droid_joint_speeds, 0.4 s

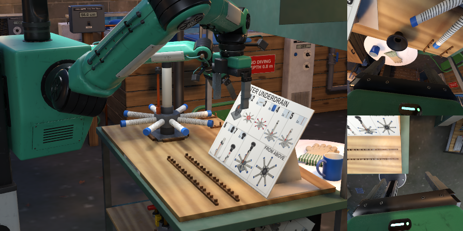R joints -17 128 25 119 -56 77 -142, 460 -351 355, 0 0 -100, 0 -100 0, 110. L joints 84 25 -79 69 -121 74 -137, 835 173 219, 51 3 -86, 1 100 4, 110. Torso joints 694. Base. Camera -359 -1407 698, 50 82 -28, 85 -52 -1

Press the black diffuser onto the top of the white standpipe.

[0.00, 0.00, 0.00, 0.00, 0.00, 0.00, 0.00, 0.00, -0.17, -0.39, -0.06, -0.63, 0.00, -0.25, -0.05, 0.00, 0.000, 0.000, 0.000, 0.000]
